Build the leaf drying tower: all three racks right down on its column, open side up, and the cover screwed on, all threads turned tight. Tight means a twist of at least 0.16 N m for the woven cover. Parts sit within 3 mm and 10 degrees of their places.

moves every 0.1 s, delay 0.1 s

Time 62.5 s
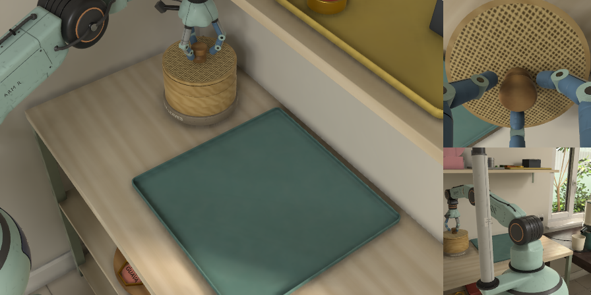C547 R489736558500600500551499586050t500467646i528516646m472517647e433665492

R500500500500447500500
R500500500500447500500
R500500500500448501500
R500500500501448501500
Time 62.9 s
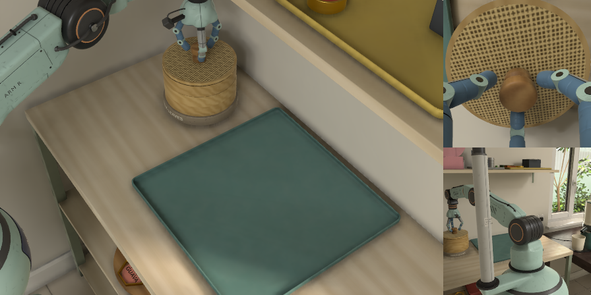C547 R489736558500600500474500596050t500467646i528516646m472517647e433665492

R500501500501447500500
R500500500501446500500
R500500500500447500500
R500500500500447500500
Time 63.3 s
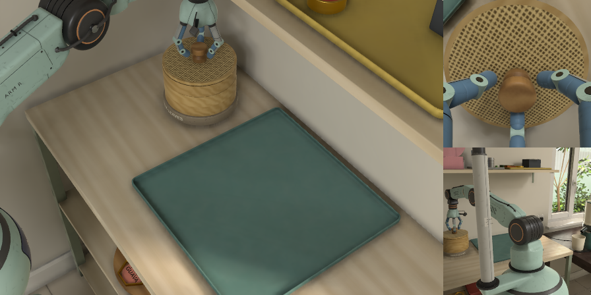C547 R489736558499600500413499549050t500467646i528516646m472517647e433666492

R500500500501446500500
R500500500501449500500t500506500i495497500m505496500
R500500500500461500500t500512500i490494500m511493500
R500500501500476500500t500512500i490494500
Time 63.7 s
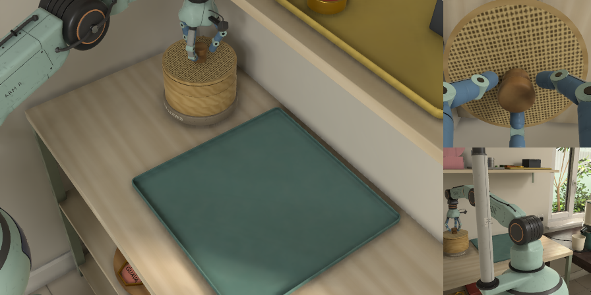C547 R489736558500600500403500476045t500470647i526515646m474515647e433666492

R500500500500488500500t500506500i496498500m502499499
Rt500512494i485491492m518491491
Rt500524486i471482480m533482478
Rt500533479i462477469m542477467
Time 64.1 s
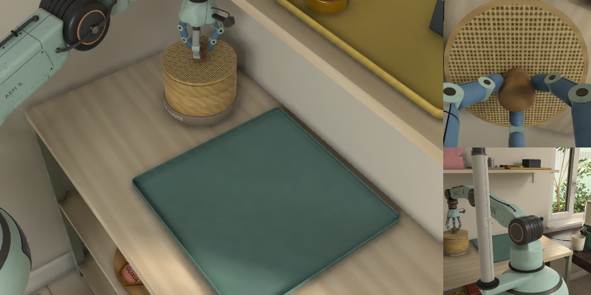C547 R490736558500600500408500460036t500474647i521513646m476513647e433667492

R500500500500504500500t500529483i466480474m538480472
R500500500500523500500t500524487i472483481m532484479
R500500499500543500500t500527486i468481478m535481476
R500500499499553500500t500522489i473484483m530484482
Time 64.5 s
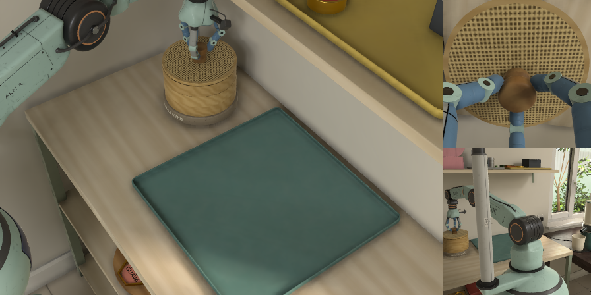C547 R489736558500600500402500483035t500475646i522512646m478513646e433667492

R500500499499555500500t500525487i469483479m533482478
R500500499499555499500t500528485i466480475m536480474
R500500499500555499500t500531482i463479471m539478470
R500500499500555500500
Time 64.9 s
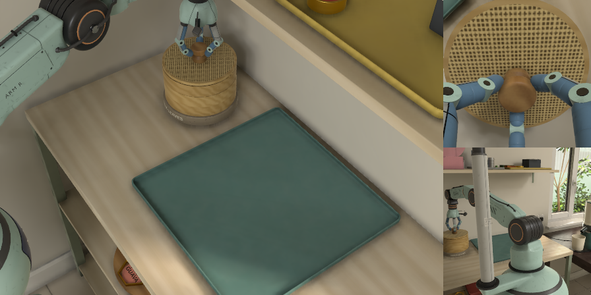C547 R489736558500600500420500560034t500475646i522512646m478513646e433666492

R500499499499554500500
R500499500499554500500
R500500500499555500500
R500499499499554500500
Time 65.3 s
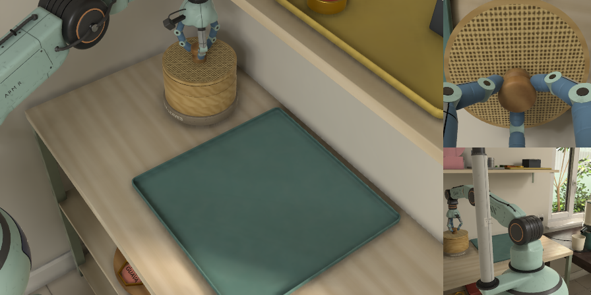C547 R489736558500600501490499599034t500475645i522512646m478513646e433666492

R500499499499554500500
R500500499499555500500
R500500499499555500500
R500499499499554500500
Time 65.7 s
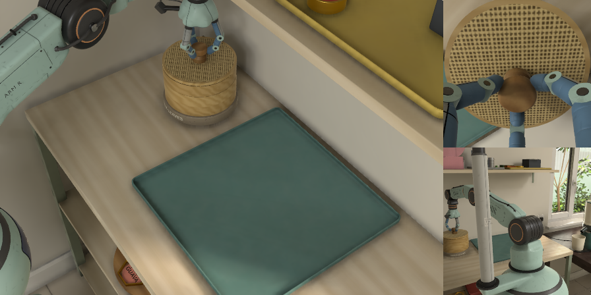C547 R489736558500600501565500576034t500475645i522512646m478513646e433665492

R500499499499555500500
R500499499499555500500
R500499499499555500500
R500499499499554500500
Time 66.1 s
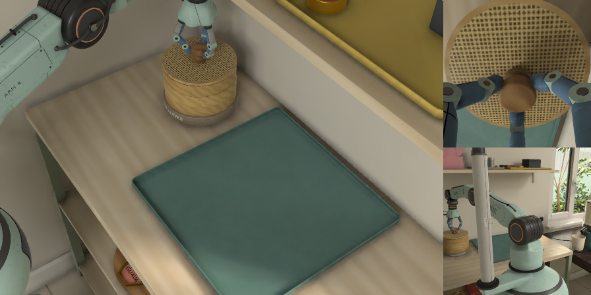C547 R489736558500600500600500504034t500475645i522512646m478513646e433665492

R500499499499554500500
R500500499499556500500
R500500499500556500500
R500499499500555500500
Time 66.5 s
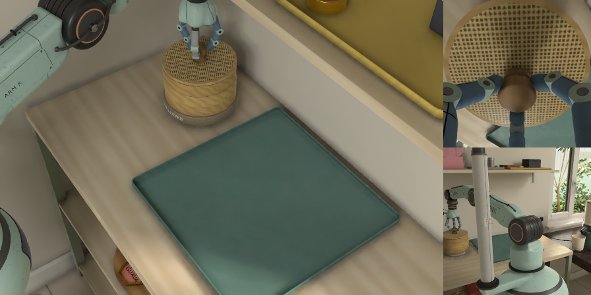C547 R489736558501600500571499430034t500475645i522512646m478513646e433666492

R500499499499555501500t500524488i469484481m531482481
R500500499499554501500t500509496i488494495m512493495
R500500499500554500500t500499500i501500500m499501500
R500500499500544500500t500497500i503501500m498502500
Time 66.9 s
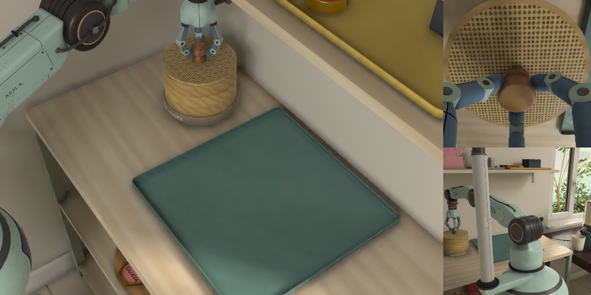C547 R489736558500600500497500400036t500474646i522512646m477512646e433667492

R500500500500529500500t500496500i504503500m496503500
R500500500500505500500t500495500i505504500m495504500
R500500500500482500500t500495500m496503500
R500500500500463500500t500498500
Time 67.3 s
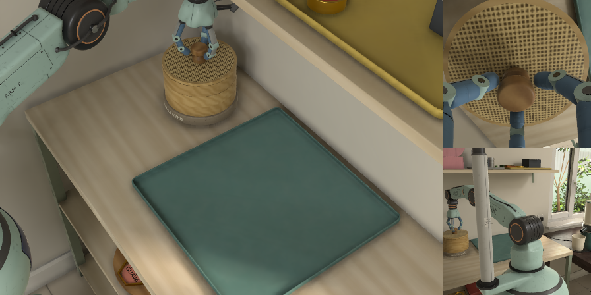C547 R489736558500600500470500405047t500468646i527515646m473516646e433666492

R500500500500452500500m499500500
R500500500501448500500
R500500500501446500500
R500500500500447500500
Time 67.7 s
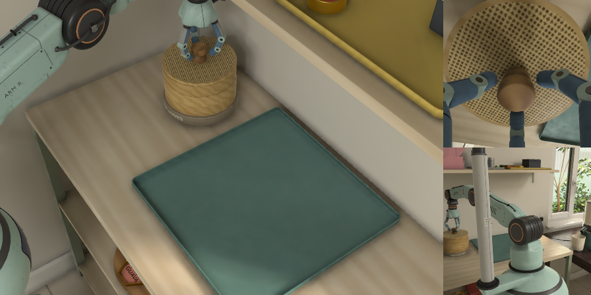C547 R489736558500600500539500408050t500467646i529516646m471516646e433666492

R500500500500447500500t500500501i500501501
R500500500500447501500
R500499500500447501500
R500500500501447500500
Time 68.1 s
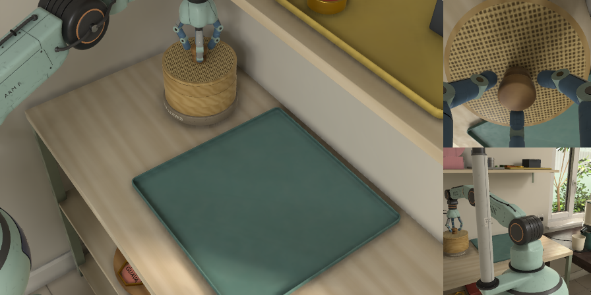C547 R489736558500600500593500464051t500467647i529517647m471516646e433666492

R500500500501447500500
R500500500500447500500
R500500500500447500500
R500500500500448501500
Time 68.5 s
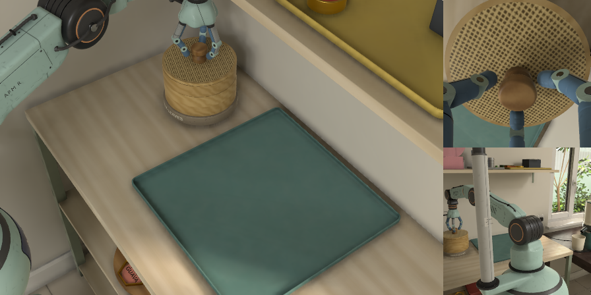C547 R490736558501600500591499542051t500467647i529517647m471516646e433665492

R500500500500446501500
R500501500501446500500
R500500500501447500500
R499499499500447500500
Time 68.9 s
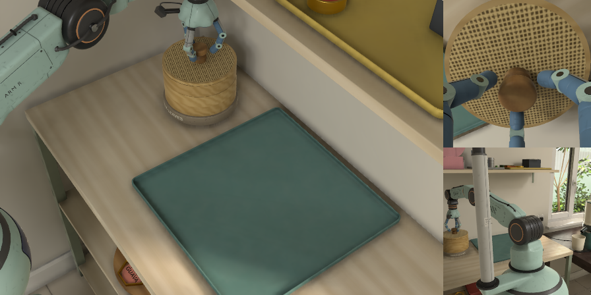C547 R489736558500600501533499594051t500467647i529517647m471516646e433666492

R500500500500447500500
R500500500500447500500
R500500500500447500500
R500500500501446501500
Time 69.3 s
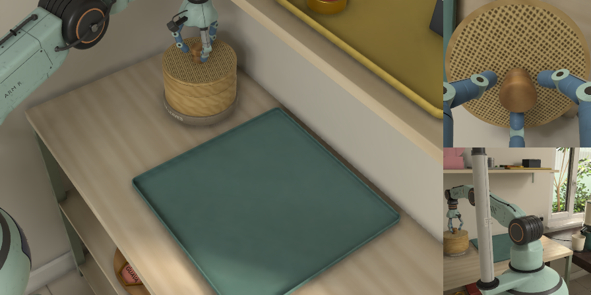C547 R489736558500600500456500590051t500467647i529517647m471516646e433666492

R500500500501446501500
R500500500500448500500
R500500500500448500500
R500501500501447500500
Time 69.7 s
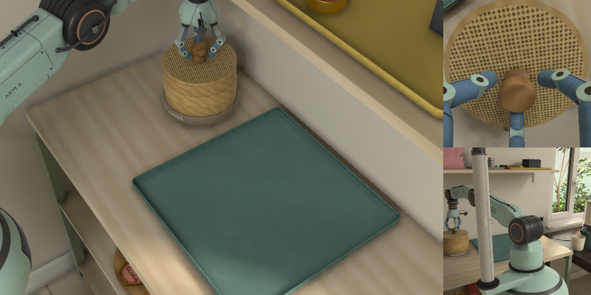C547 R489736558499600500405500531051t500467647i529517647m471516646e433666492

R500500500501449500500t500507500i494497500m505497500
R500499500501462500500t500513500i489494500m510494500
R500500501500476500500t500513500i489493500m510494500
R500500500500488500500t500502499i496497499m505497500
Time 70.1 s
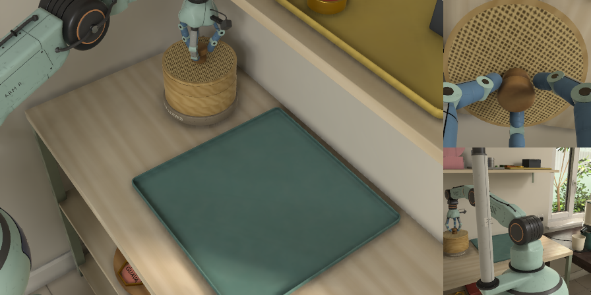C547 R490736558500600500406500467038t500473648i523513647m475514647e433666492

R499501500t500513493i485491491m517491491
Rt500526485i470483479m531482479
Rt500529484i469483478m533482477
R500500500500502500500t500527486i471484481m531483480
